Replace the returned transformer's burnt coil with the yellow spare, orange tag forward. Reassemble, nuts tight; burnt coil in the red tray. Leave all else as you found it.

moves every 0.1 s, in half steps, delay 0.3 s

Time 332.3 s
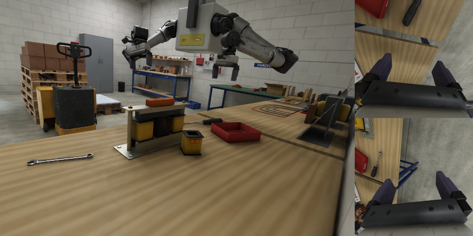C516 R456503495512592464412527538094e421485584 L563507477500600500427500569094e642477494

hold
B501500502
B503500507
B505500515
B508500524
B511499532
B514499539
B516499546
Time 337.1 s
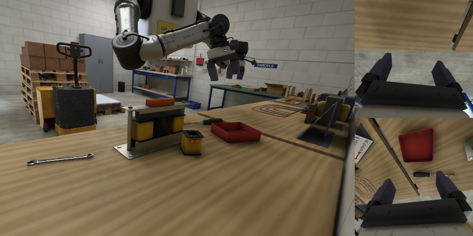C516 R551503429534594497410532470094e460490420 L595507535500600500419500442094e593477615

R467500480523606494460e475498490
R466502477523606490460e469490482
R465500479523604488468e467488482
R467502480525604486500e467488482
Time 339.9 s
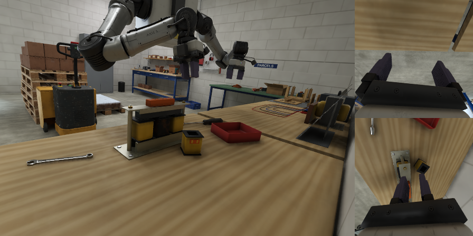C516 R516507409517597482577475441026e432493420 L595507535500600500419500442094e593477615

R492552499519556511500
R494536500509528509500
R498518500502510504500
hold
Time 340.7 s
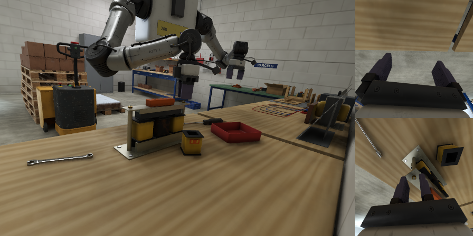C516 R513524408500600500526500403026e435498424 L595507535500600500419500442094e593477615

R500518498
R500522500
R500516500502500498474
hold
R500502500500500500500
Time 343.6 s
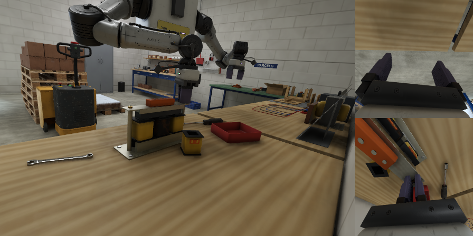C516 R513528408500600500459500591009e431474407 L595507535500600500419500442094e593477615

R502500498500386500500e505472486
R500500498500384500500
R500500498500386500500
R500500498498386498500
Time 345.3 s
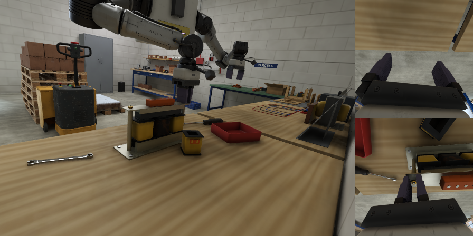C516 R513528408500600500438500421018e434462401 L595507535500600500419500442094e593477615

R500500500500546500500
R500500500500588500500
R500500500500610500500e496516506
R500500500500616500500
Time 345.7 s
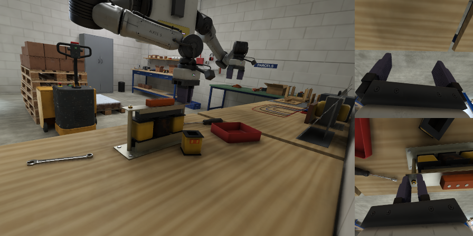C516 R513528408500600500434500425017e434462401 L595507535500600500419500442094e593477615

R500500500500618500500
R500500500500616500500
R500500500500616500500
R500500500500616500500
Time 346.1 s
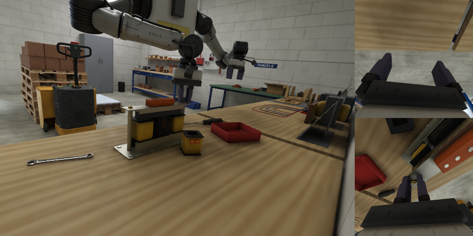C516 R513528408500600500400500493017e433465402 L595507535500600500419500442094e593477615

R500502500500616500500
R500502502500616500500e499520510
R500502502500616500500
R500500500500618500500
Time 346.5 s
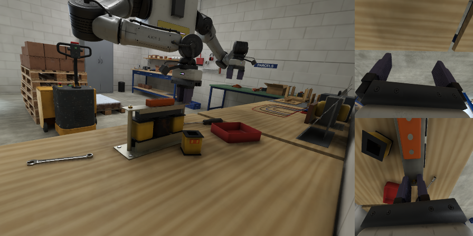C516 R513528408500600500428500570017e432470405 L595507535500600500419500442094e594477615

R500500500500616500500
R500500500500616500500
R500500500500616500500
R500500500500616500500
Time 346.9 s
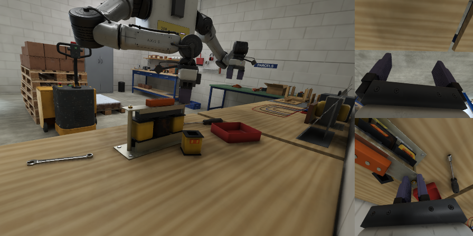C516 R513528408500600500504500600017e431475407 L595507535500600500419500442094e594477615

R500500500500616500500e503524516
R500502500500616500500
R500502500500616500500
R500500500500608500483
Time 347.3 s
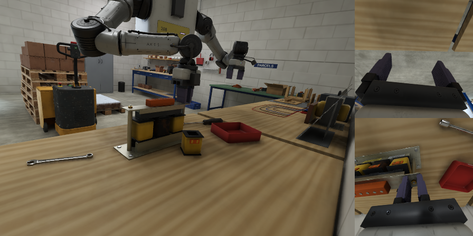C516 R513528408500600500577500564017e431481411 L595507535500600500419500442094e594477615

R502500500500570500500
hold
R500500500500504500500
hold
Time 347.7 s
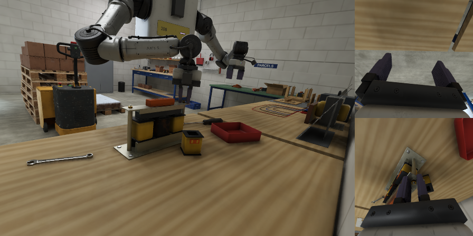C516 R513528408500600500600500491017e431487415 L595507535500600500419500442094e593477615

hold
R502500500500492500500
R502500500500454500500
R502500500500414500500
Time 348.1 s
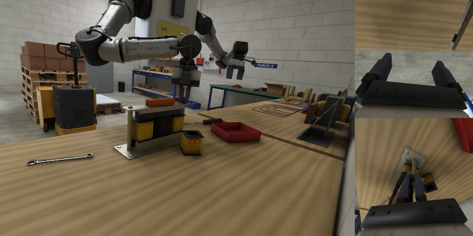C516 R513528408500600500599500486009e432488416 L594507535500600500419500442094e593477615

R500500500500390500500e496466476
R500500500500386500500
R500500500500386500500
R500500500500386500500
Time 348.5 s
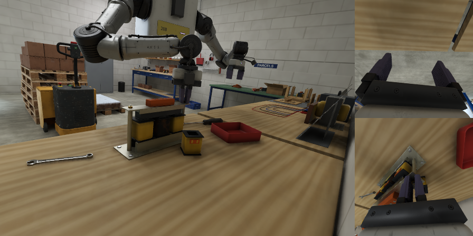C516 R513528408500600500596500527009e431486414 L594507535500600500419500442094e593477615

R500500500500386500500
R500500500500386500500
R500500500500386500500
R500500500500386500500e501468482
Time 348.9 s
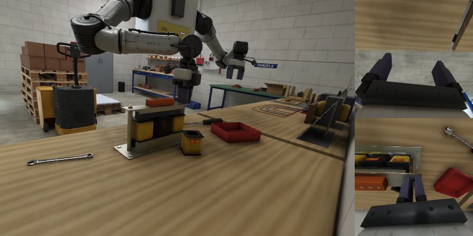C516 R513528408500600500546500589009e431480410 L595507535500600500419500442094e593477615

R500500500500388500500
R500500498500386500500
R500500498500386500500
R500500498500388500500
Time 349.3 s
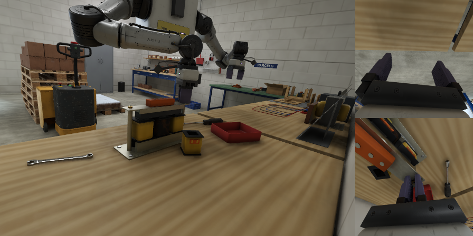C516 R513528408500600500467500594009e431474407 L595507535500600500419500442094e593477615

R500500498498386500500
R500500498498386500500
R500498498500386500500
R500498498500386500500
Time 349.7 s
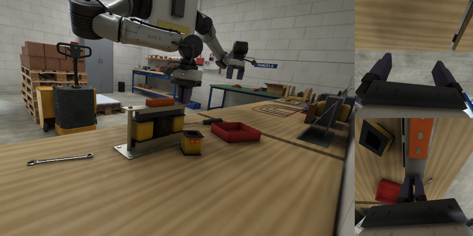C516 R513528408500600500413500550009e432469404 L595507535500600500419500442094e593477615

R502498498500386500500
R502498498500386500500e507474490
R502498498500386498500
R502498498500394498500
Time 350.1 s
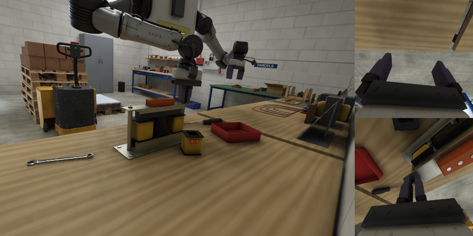C516 R513528408500600500408500461009e433465402 L595507535500600500419500442094e593477615

R502498498500432500500
hold
hold
hold
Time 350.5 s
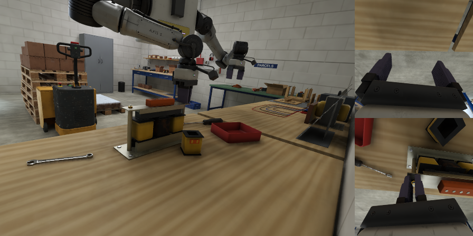C516 R513528408500600500461500408009e434460400 L594507535500600500419500442094e593477615

R502498498498500498510
R502498498498500498508
hold
R502498498500502500500
hold
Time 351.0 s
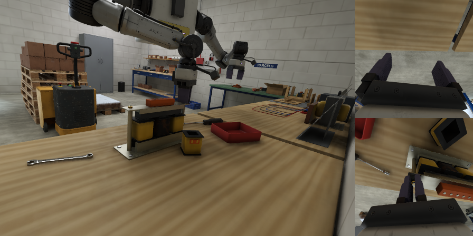C516 R513528408500600500466500406009e434460400 L594507535500600500419500442094e593477615

hold
R500502502500526500500
R500502502500572500500
R500500500500608500500
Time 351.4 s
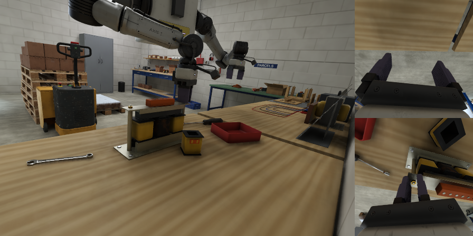C516 R513527408500600500465500406017e434460400 L595507535500600500419500442094e593477615

R500500500500620500500e496516506
R500500500500620500500
R500500500500620500500
R500502500500620500500
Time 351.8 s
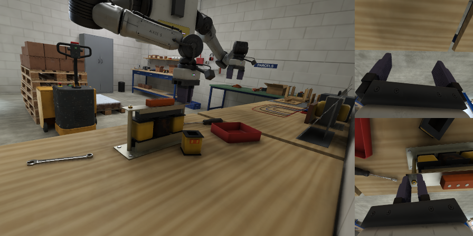C516 R513528408500600500429500430017e433462401 L595507535500600500419500442094e593477615

R500502500500620500500
R500500500500622500500
R500500500500622500500
R500500500500620500500
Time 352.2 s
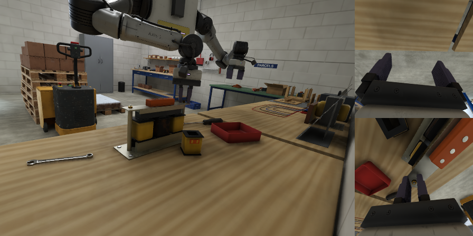C516 R513528408500600500400500509017e432466403 L595507535500600500419500442094e593477615

R500500500500620500500e497520510
R500500500500622500500
R500502500500622500500
R500502502500622500500
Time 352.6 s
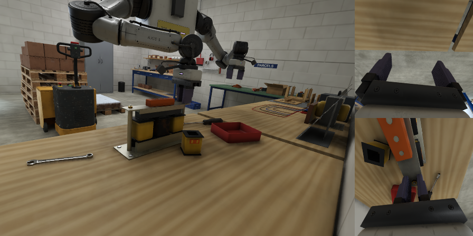C516 R513528408500600500443500582017e432472406 L595507535500600500419500442094e593477615

R500500500500620500500
R500500500500622500500
R500500500500622500500e501526516
R500502502500622500500
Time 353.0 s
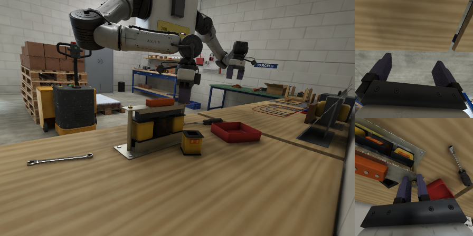C516 R513528408500600500526500596017e431477408 L595507535500600500419500442094e593477615

R500500500500620500500
R500500500500620500500
R500500500500622500500
R500502500500622500500
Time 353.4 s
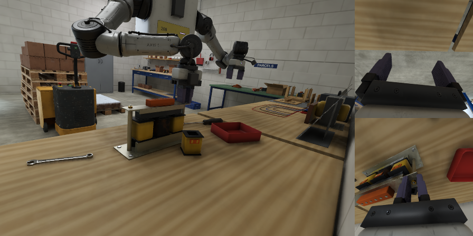C516 R513528408500600500591500541017e431483412 L595507535500600500419500442094e593477615

R500502500500620500500e508532529
R500500500500594500483
R500500500498548500500
R500500500
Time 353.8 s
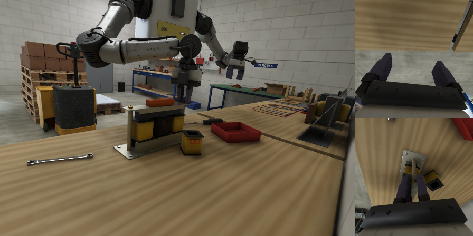C516 R513528408500600500590500457017e432491418 L595507535500600500419500442094e593477615

hold
hold
hold
R502500500500474500500
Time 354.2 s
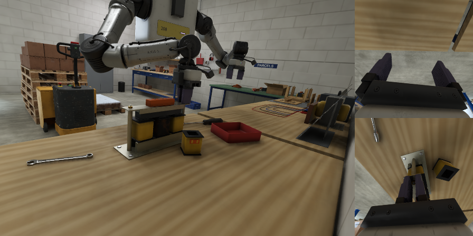C516 R513528408500600500564500423011e433494421 L595507535500600500419500442094e593477615

R502500500500428500500
R502500500500392500500
R502500500500378500500
R502500500500378500500e494460468
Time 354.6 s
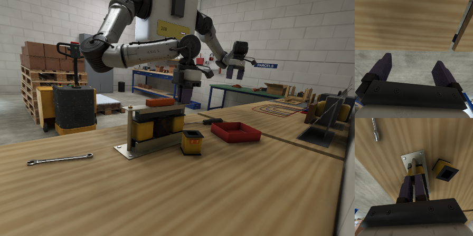C516 R513528408500600500569500427009e433494421 L594507535500600500419500442094e593477615

R500500500500378500500
R500498500500378500500
R502498500500378500500
R502498500500380500500
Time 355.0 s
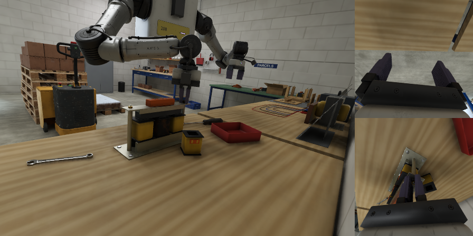C516 R513528408500600500600500500009e431487415 L594507535500600500419500442094e593477615

R500498500500378500500
R500498500500378500500
R500498500500378500500
R500498500500378500500e503468482
